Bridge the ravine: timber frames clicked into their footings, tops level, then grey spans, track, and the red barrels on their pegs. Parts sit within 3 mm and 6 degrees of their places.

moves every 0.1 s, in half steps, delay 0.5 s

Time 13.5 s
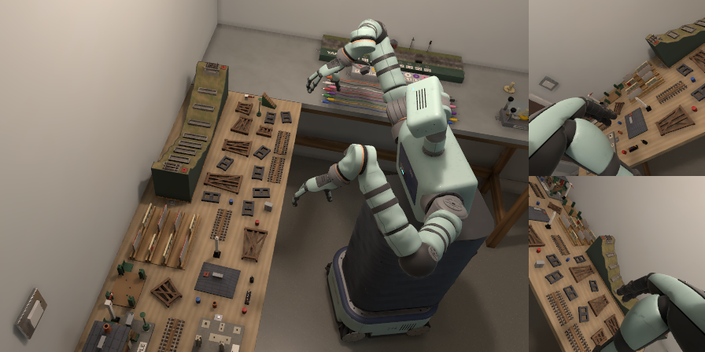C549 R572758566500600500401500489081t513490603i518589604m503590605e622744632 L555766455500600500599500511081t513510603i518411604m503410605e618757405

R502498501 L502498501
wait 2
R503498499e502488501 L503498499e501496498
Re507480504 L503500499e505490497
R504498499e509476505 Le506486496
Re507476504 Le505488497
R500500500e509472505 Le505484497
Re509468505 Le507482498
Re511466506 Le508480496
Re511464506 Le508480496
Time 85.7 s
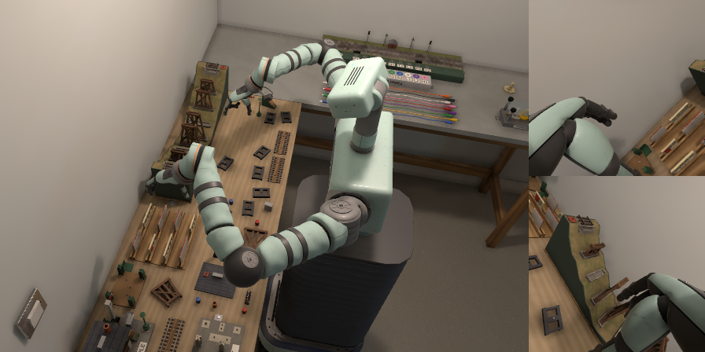C549 R500790567500600500400500492049t513497604i512582605m505536562e578757618 L456766457500600500598500482081t513510603i517411604m503414605e508738385

hold
L503498499
L503506497501506498500
L506520494500516494500
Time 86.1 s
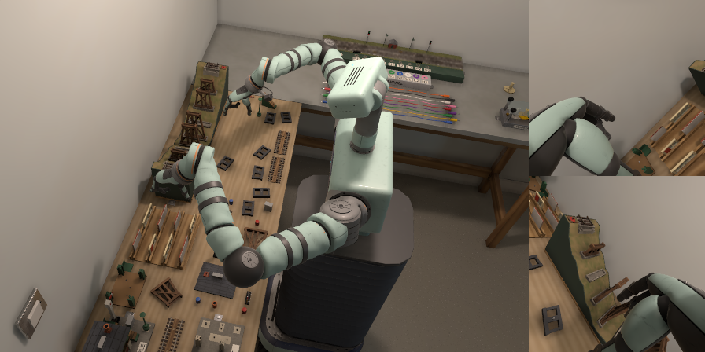C549 R500790567500600500400500492049t513497604i512582605m505536562e578757618 L456766457500600500598500482061t513510603i513411604m505462568e508738385

L508532488499524489500e506532483
L510544482501534490500e510546476
L510554476505542491500e517558470
R503496497 L513558468506548494500e525562464
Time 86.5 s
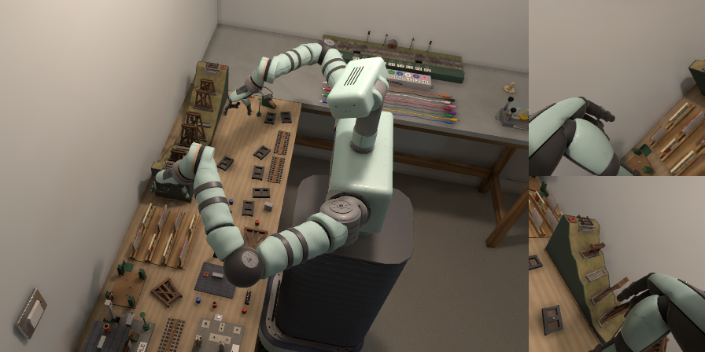C549 R500790567500600500400500492049t513497604i512582605m505536562e578757618 L456766457500600500598500481061t513510603i513411604m505463563e508738385

L511560461509552499500e532566462
L509560455513552506500e541568459
L508556446512550515500e551562456
L506552439511546525500
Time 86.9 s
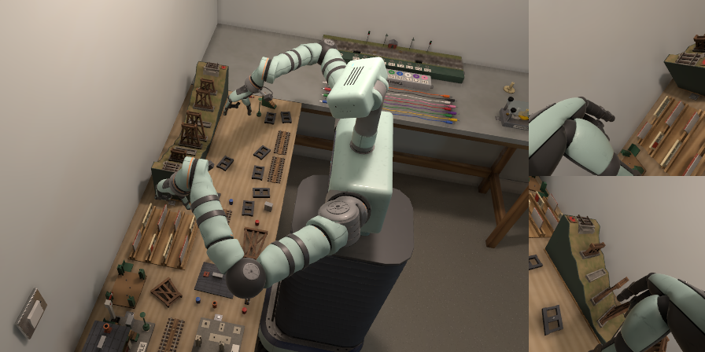C549 R500790567500600500400500492049t513497604i512582605m505536562e578757618 L458775454507600500592493460061t513510603i513411604m505463563e510745382

L502548433510540533500
L500542430507534536500
L499536428500526538500
L499528430495520539500e556516471
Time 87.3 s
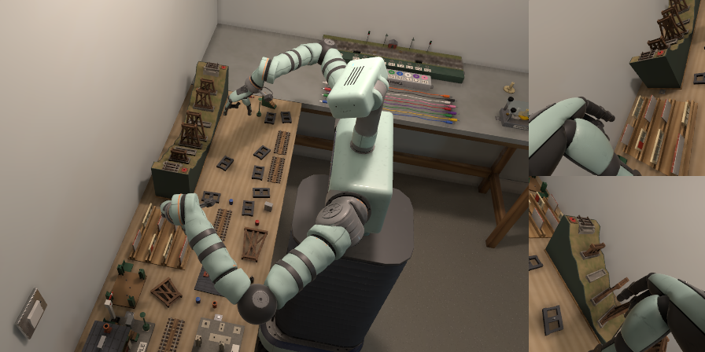C549 R500790566500600500400500492049t513497604i512582605m505536562e578757618 L459788446506600505570499429061t513510603i513411604m505463563e517759373

L498522436494516536500e551508475
L499514447492510531500e542510483
L500508458492506523500e532506488
L501504473495504515500e520500492
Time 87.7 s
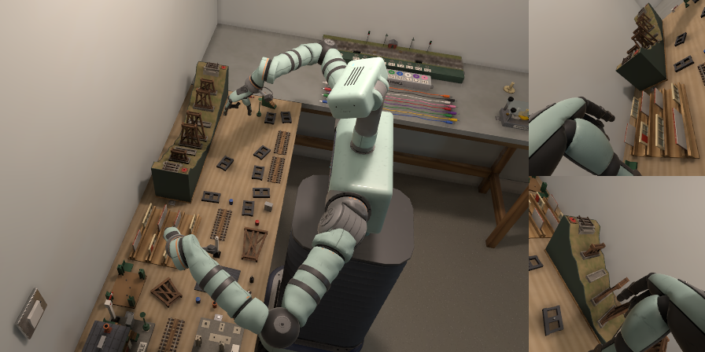C549 R500789566500600500400500492049t513497604i512582605m505536562e578757618 L458798431484598512545518413061t513510603i513411604m505463563e531769364

L502502488
hold
hold
L502496501
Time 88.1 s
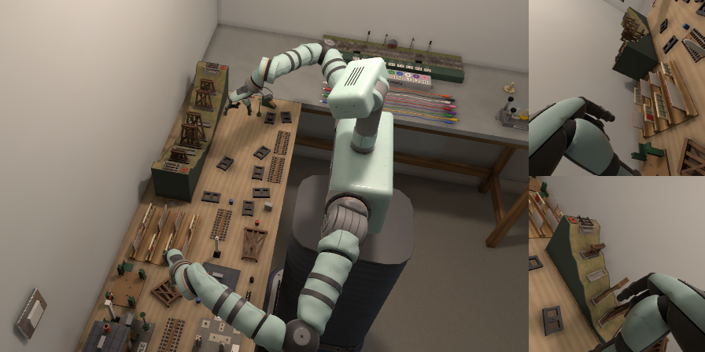C549 R500789566500600500400500492049t513497604i512582605m505536562e578757618 L457803418461592511531524408061t513510603i513411604m505463563e542772358

hold
hold
hold
L504494499
hold
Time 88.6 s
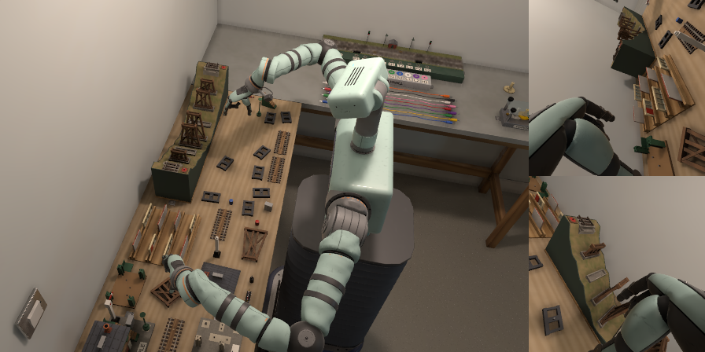C549 R500790566500600500400500492049t513497604i512582605m505536562e578757618 L457803415457590510529524407061t513510603i513411604m505463563e545772357

hold
L504496501
hold
L502496501499502502500t500498501i500502501
L502496501499508504500t500496501i500505501
L503498499498514506500t500496501
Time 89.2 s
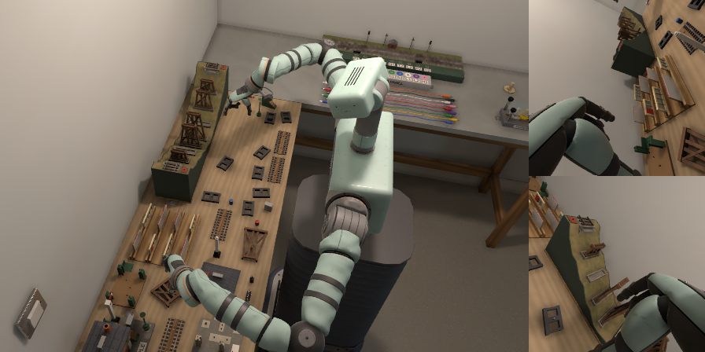C549 R500790566500600500400500492049t513497604i512582605m505536562e578757618 L457803415457590510529524407061t513510603i513411604m505463563e545772357

L503510499496524511500t500495501i500505501
L503526499494536517500
L503542497493546521500t500497500
L503552497492552523500t500495501i500508501m500500499
L503558497494554523500t500501500i499500500
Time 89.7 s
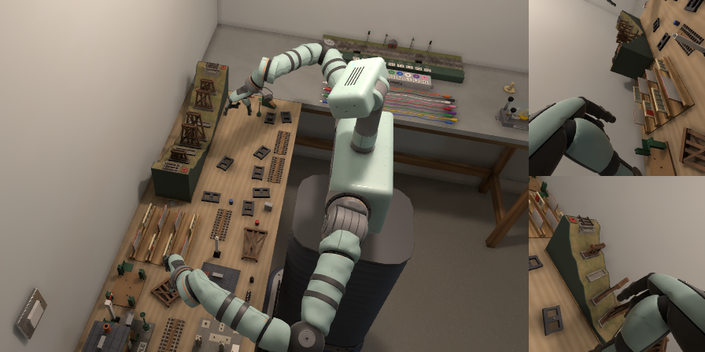C549 R500790566500600500400500492049t513497604i512582605m505536562e578757618 L457803415456589511524524406057t513508604i513415605m505463563e545772357

L503562497492554523500t500497501i500504500
L503564499492554525500t500486502i501514501m500500498
L503566499492552525500t500474501i501526499m500500497
L503564499493546521500t500504498i500493499m500500501
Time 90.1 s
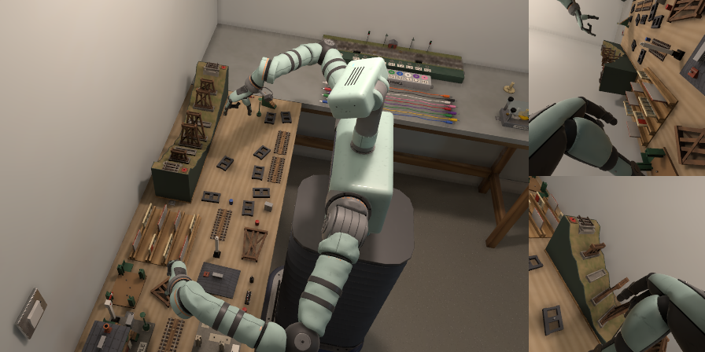C549 R500790566500600500400500492049t513497604i512582605m505536562e578757618 L457810415449583522493521402051t513504604i513419606m505463563e544782360

L503558499492540516500
L501546498494528513500
L503532499497516508500
L503516499497506503500
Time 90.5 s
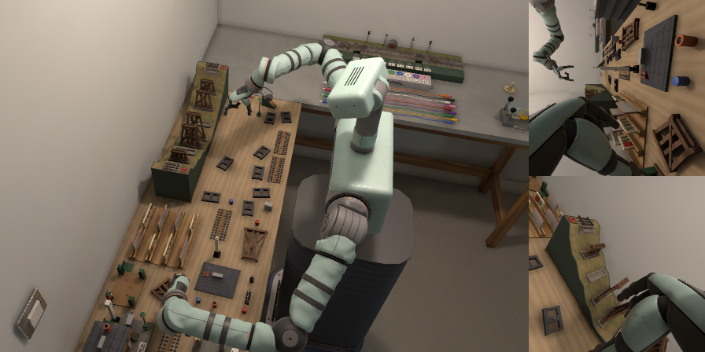C549 R500790566500600500400500492049t513497604i512582605m505536562e578757618 L457824415447575540451511414036t513495607i513430607m505463561e539792368

hold
hold
hold
L504500499
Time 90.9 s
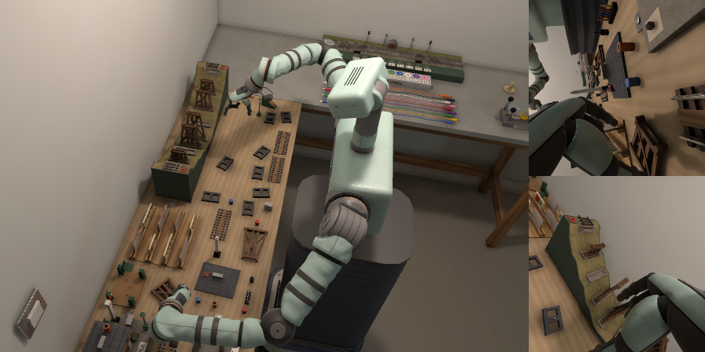C549 R500790566500600500400500492049t513497604i512582605m505536562e578757618 L457836415451571551429501429047t513501605i513420606m505463562e532796375

L508502501
L508508503
L506516500
L504520499
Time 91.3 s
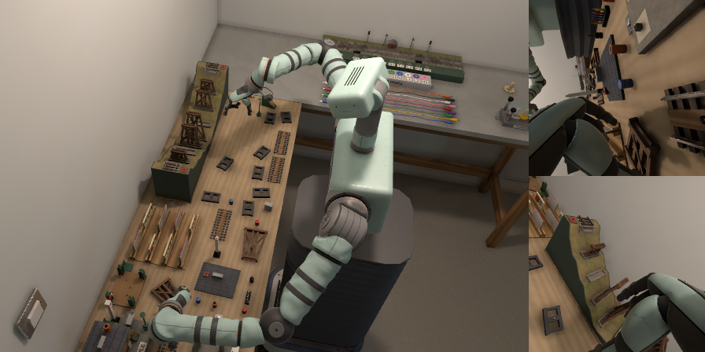C549 R500789566500600500400500492049t513497604i512582605m505536562e578757618 L457838415451571551428500430049t513503604i513419605m505463562e532797376

L502520501
L502516501
L502510501
hold
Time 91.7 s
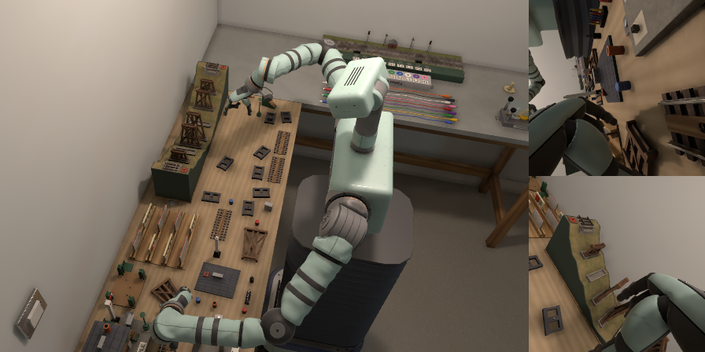C549 R500790566500600500400500492049t513497604i512582605m505536562e578757618 L458840415451571551428500430049t513503604i513419605m505463562e532797376

hold
L503498499
hold
hold
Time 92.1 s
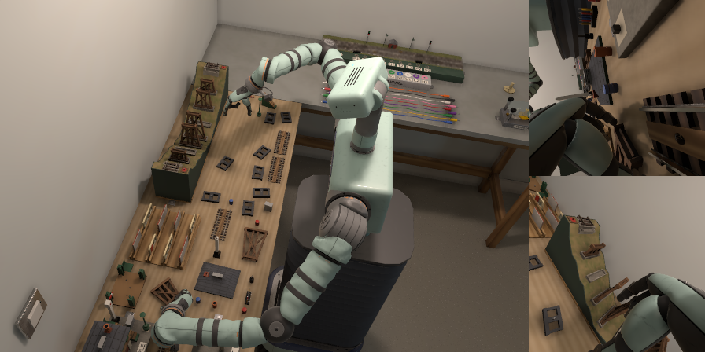C549 R500790566500600500400500492049t513497604i512582605m505536562e578757618 L458844415451571551428500430049t513503604i513419605m505463562e532799378

hold
Lt500493500i500505500
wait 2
Lt500494500i500505500
Lt500495500i500505500
Lt500495500i500505500
Lt501496500i501505500
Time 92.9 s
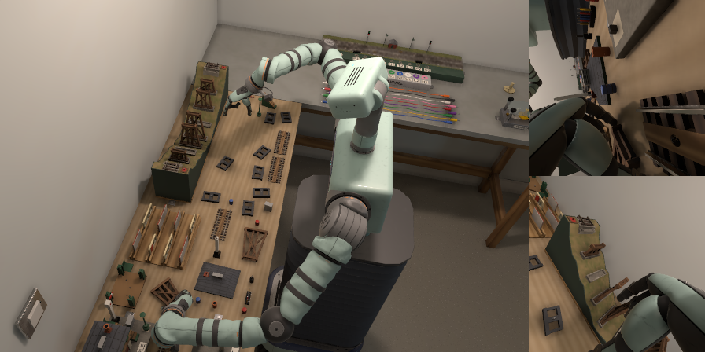C549 R500790566500600500400500492049t513497604i512582605m505536562e578757618 L458845415451571550428500430045t512500604i513421605m505463562e532799378

Lt501496500i501505500
Lt501500500i501501500
Lt501490500i501511500m500500499
Lt502480498i502521498m500500497
Lt503472495i503528495
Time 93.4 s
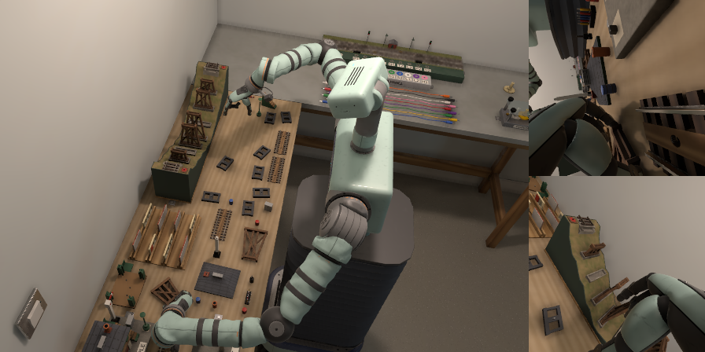C549 R500790566500600500400500492049t513497604i512582605m505536562e578757618 L458845415451571550428500430036t512493604i512427605m505463562e532799378

Lm500500497
Lt503471494i503528494m500500497
Lt502472494
Li503529494m500500497
hold
L502488501
L501470503500498500500m500500498
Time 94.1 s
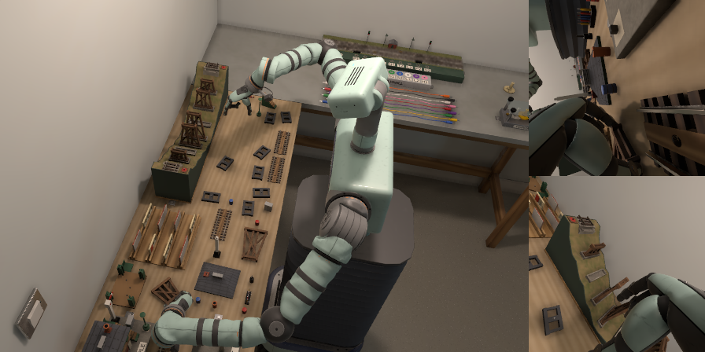C549 R500790566500600500400500492049t513497604i512582605m505536562e578757618 L458845415451571551428500430031t512490605i513430605m505463559e532799378

L502444513503494497500
L500420530506490489500
L500404551506484481500m500499498
L497400571508478475500
L496404585510472470500e481470494
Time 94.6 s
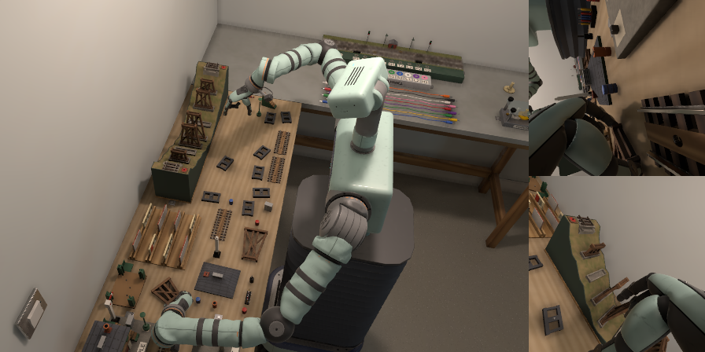C549 R500790566500600500400500492049t513497604i512582605m505536562e578757618 L458844415451571550428500430031t512490605i513430605m505463556e532799378

L498408594512468466500
L498414601513466462500
L496420604515464461500
L497428609515462461500
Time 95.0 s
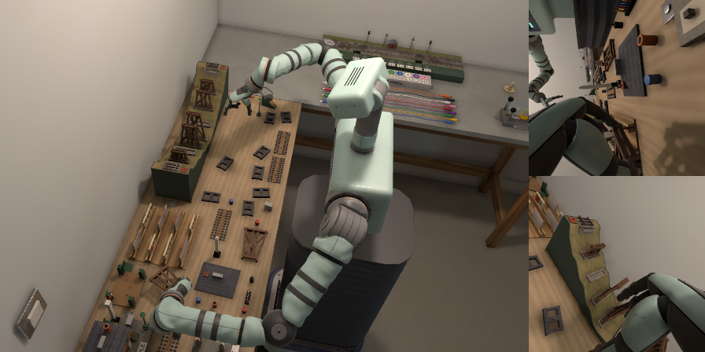C549 R500789566500600501400500492049t513497604i512582605m505536562e578757618 L458829421453574548435507425031t512490605i514430605m506463554e533795374

L497434609515462463500
L496440604515464463500t504472494
L496446600513466462500
L495452595512466464500
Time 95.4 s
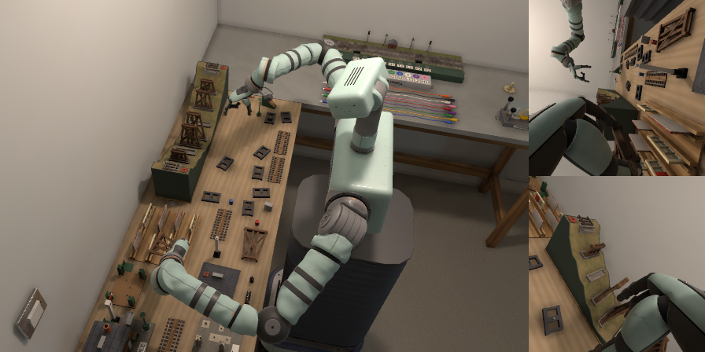C549 R500790566500600500400500492049t513497604i512582605m505536562e578757618 L457809441462582544458527413032t512490605i514430605m506462552e527788374

L496458592513468468500
L496464585512470470500
L498468582510470470500
L496470579510470472500
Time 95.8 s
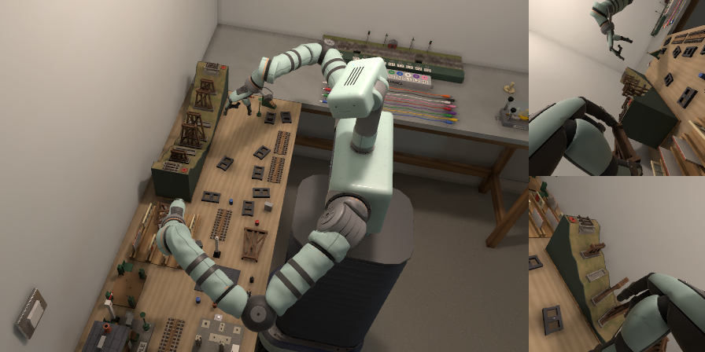C549 R500790566500600501400500492049t513497604i512582605m505536562e578757618 L456796464475587543494543410032t512490605i514430605m506462552e518783380

L497472577510472472500
L497476577510472472500
L497480577510472472500
L496482581510470472500
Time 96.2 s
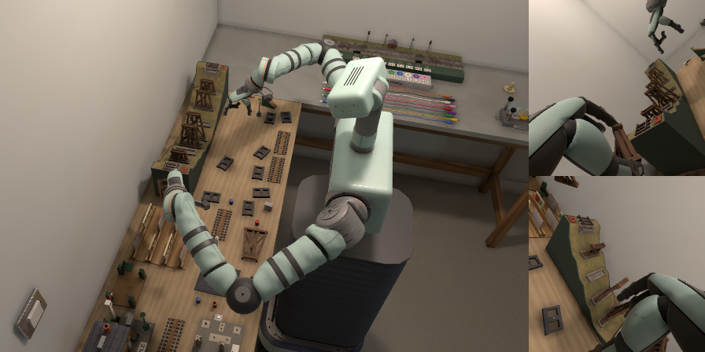C549 R500790567500600500400500492049t513497604i512582605m505536562e578757618 L456787485487588545527547416032t514490605i514430605m506462552e509777389

L496484585510468470500
L496488592512466466500
L496494600512464464500t501471494i502528494
L496506604511462461500
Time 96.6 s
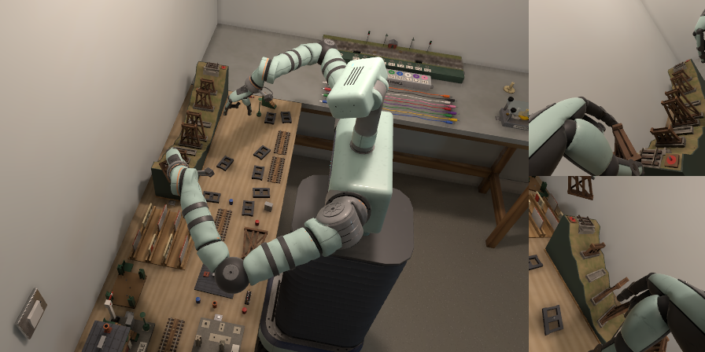C549 R500790567500600500400500492049t513497604i512582605m505536562e578757618 L455782502497587550554543428032t514490605i514430605m506462552e502772400

L497524609512460460500
L498542594512464464500
L498560567508474475500
L499560540505484485500
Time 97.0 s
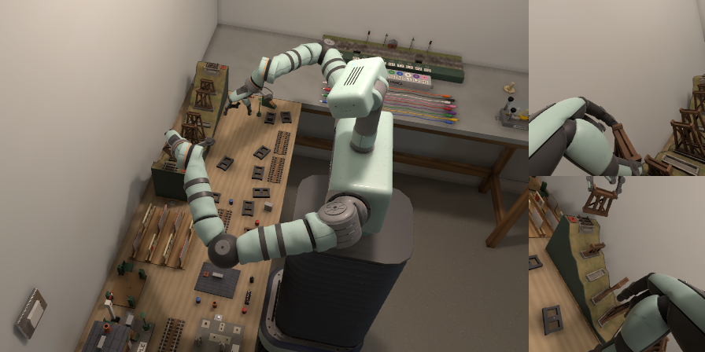C549 R500790567500600500400500492049t513497604i512582605m505536562e578757618 L455779521506582557578531446032t514490605i514430605m506462552e497770417

L501546515502490494500
L503528503
hold
L503500499500500500500
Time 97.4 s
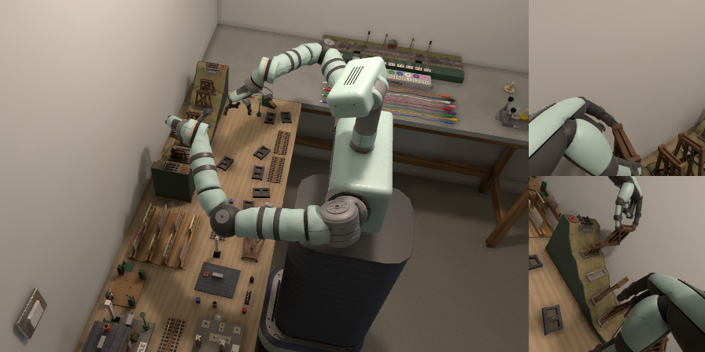C549 R500790567500600500400500492049t513497604i512582605m505536562e578757618 L454784544513574566596509472032t513490605i514430605m506462552e497771440

hold
hold
hold
hold
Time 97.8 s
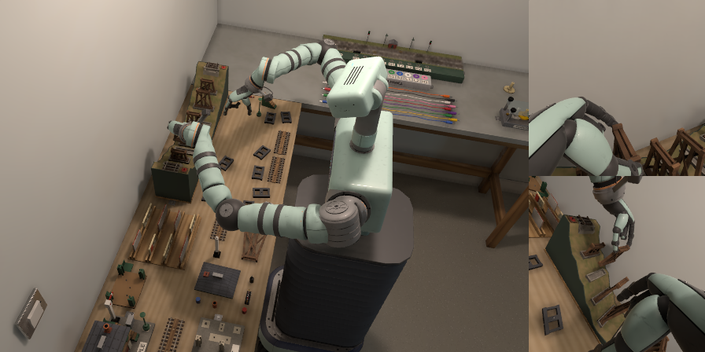C549 R500790567500600500400500492049t513497604i512582605m505536562e578757618 L453794550512572569598502480032t513490605i514430605m506462552e500776447

L502496494
L502496494
L502496494
hold
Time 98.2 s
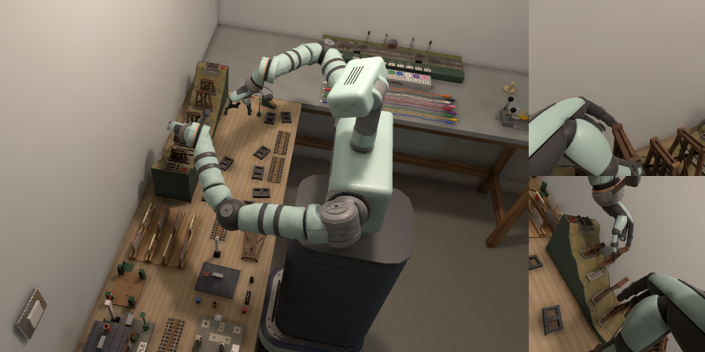C549 R500790567500600500400500492049t513497604i512582605m505536562e578757618 L454795550513572569598502480032t513490605i514430605m506462552e500776447

hold
L502508501501498498500
L503520505
L502534507501496496500t503472493
L501544504501496496500
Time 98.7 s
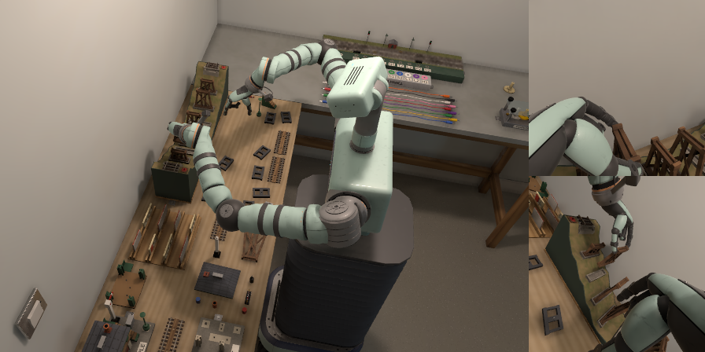C549 R500790567500600500400500492049t513497604i512582605m505536562e578757618 L453795550513572569598502480032t513490605i514430605m506462552e500776447

L503536503501498498500
L503522499
hold
L503500497
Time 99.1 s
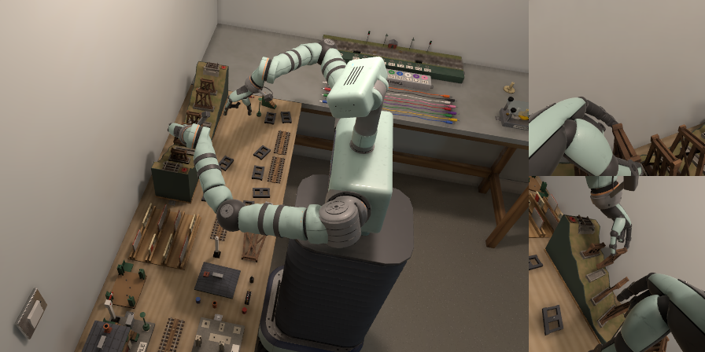C549 R500790567500600500400500492049t513497604i512582605m505536562e578757618 L454797551513571569598501480032t513490605i514430605m506462552e501777448

hold
hold
L503502499
L503506499
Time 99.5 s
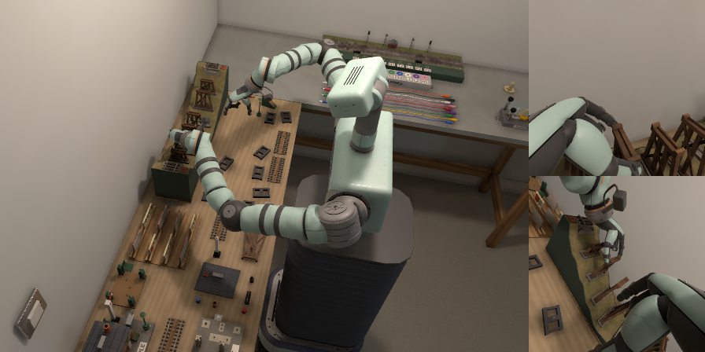C549 R500790567500600500400500492049t513497604i512582605m505536562e578757618 L453805552513571569598500482031t513490604i514430605m506462552e503781449

L503510499
L503510499
L503506499
L503504497
hold
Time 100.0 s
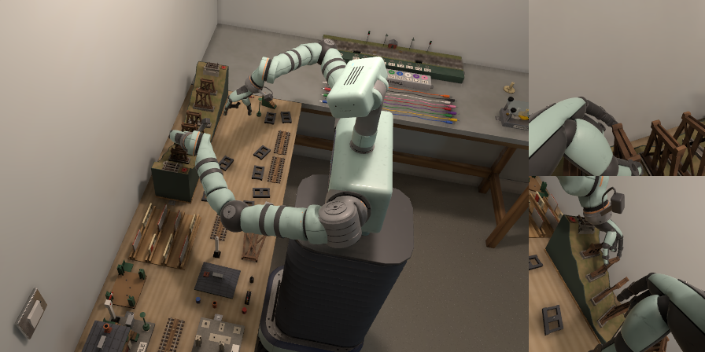C549 R500790567500600500400500492049t513497604i512582605m505536562e578757618 L453806552513571569598500482031t513490604i514430605m506462552e503781450

hold
hold
Lt501486498i500515498
L501494496t499500500i500501500
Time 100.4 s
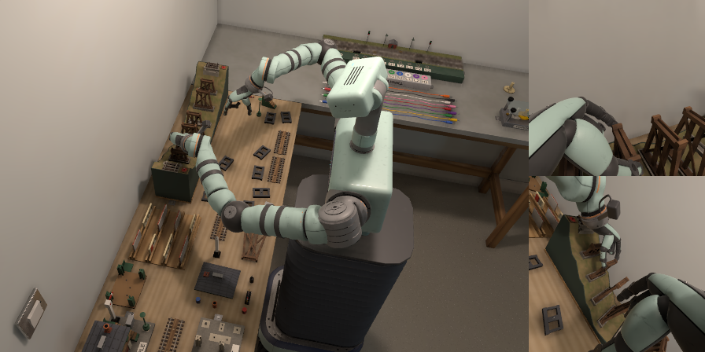C549 R500790567500600500400500492049t513497604i512582605m505536562e578757618 L454809552513571569598500482031t513490604i514430605m506462552e504782450

Lt500501500i500499500
L503492499t500501500i500499500
L503490499t500501500i500498500
L503486497t500502500i500498500
